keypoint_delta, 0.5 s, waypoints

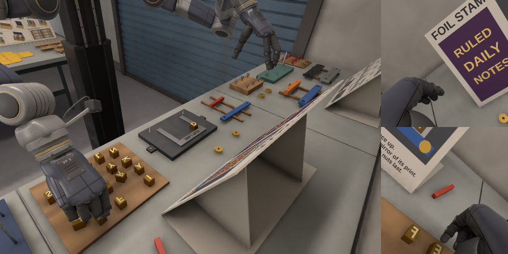R -171 404 262, 0 100 0, 78 0 -62, 15, tips 15 25 124, 15 67 125, 7 43 74, -10 40 66, -21 39 59. L 198 216 652, 0 100 0, -75 0 66, 96, tips 15 12 123, 21 -106 124, 4 -106 125, -13 -107 122, -28 -104 102. Base. Camera 1305, 3 59 81, 100 -5 0

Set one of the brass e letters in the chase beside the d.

R503511498496499503504499498t500500500i500499500m499500500r500500499l500500500 L500500500500500500500500500 B500500500
